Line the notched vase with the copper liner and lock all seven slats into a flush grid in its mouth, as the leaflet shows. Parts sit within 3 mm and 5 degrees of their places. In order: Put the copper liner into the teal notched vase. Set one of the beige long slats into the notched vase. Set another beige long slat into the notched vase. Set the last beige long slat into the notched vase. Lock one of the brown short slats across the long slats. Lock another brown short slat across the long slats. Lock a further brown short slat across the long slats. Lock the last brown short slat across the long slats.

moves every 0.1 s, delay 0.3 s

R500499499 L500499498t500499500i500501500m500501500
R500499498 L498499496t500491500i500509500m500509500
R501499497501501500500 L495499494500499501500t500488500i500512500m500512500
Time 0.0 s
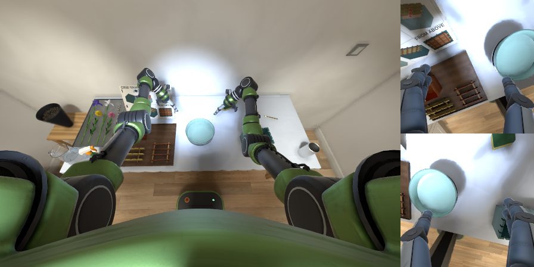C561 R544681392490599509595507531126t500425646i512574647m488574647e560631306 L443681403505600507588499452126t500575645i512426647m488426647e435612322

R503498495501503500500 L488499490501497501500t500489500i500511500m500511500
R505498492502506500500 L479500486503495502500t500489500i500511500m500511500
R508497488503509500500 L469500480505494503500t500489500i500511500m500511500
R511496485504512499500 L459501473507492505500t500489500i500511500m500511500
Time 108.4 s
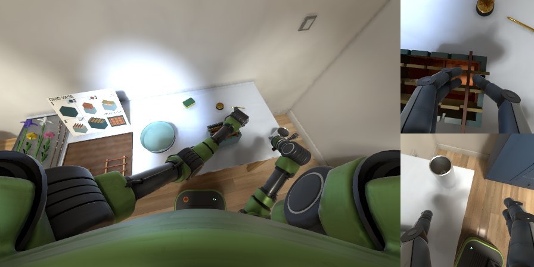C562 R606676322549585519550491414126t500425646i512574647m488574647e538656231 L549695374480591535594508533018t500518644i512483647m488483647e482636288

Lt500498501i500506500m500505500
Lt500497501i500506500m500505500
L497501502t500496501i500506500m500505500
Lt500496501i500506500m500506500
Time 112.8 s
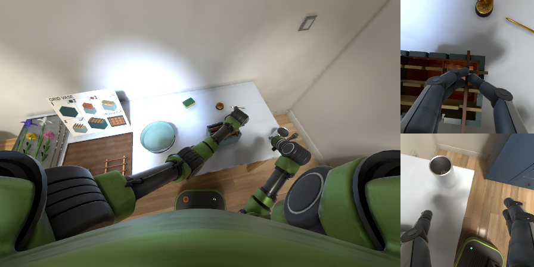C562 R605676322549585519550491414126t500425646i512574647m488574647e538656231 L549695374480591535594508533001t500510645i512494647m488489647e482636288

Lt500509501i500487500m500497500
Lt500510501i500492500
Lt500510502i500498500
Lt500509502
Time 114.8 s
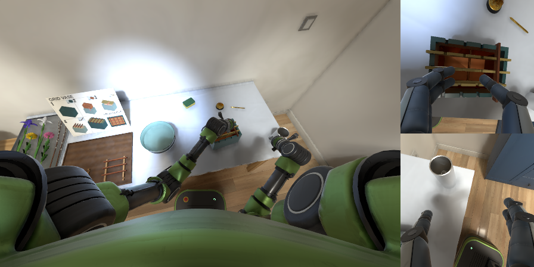C562 R606676321549585519550491414126t500425646i512574647m488574647e538656231 L530687357506593536593482532044t500531646i512469647m488470647e458653268

L475512479499500490500
L485516488
L492518494500500497500
L497515497
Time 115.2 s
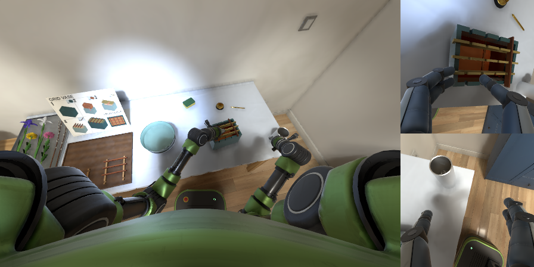C562 R606676321549585519550491414126t500425646i512574647m488574647e538656231 L518689347522591536588466532044t500531646i512469647m488470647e443658252

L499511498
L499506498
hold
hold
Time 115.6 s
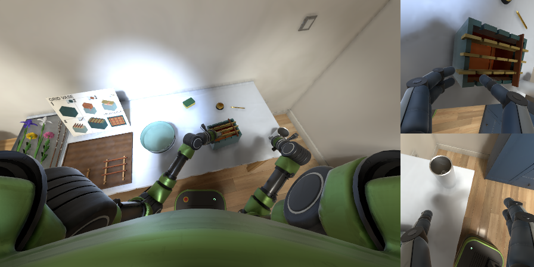C562 R606676322549585519550491414126t500425646i512574647m488574647e538656231 L515694345526590535587462532044t500531646i512469647m488470647e440658246

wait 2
L501500499
L503501499
L505501499
L505501500
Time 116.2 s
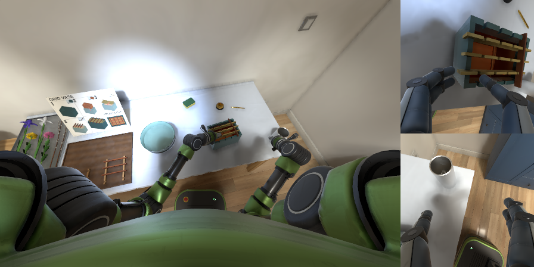C562 R606676321549585519550491414126t500425646i512574647m488574647e538656231 L515695344526590535587462532044t500531646i512469647m488470647e440658246

L505500501
L505500501
L505499501
L504499500
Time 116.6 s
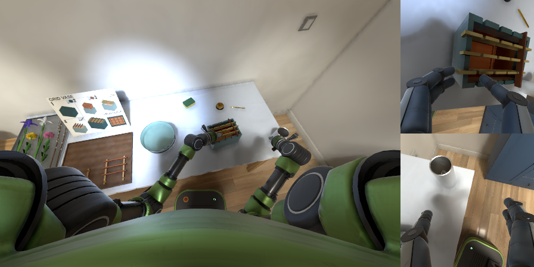C562 R606676321549585519550491414126t500425646i512574647m488574647e538656231 L516696344526590535587462532044t500531646i512469647m488470647e440658247

L503499500
hold
hold
hold
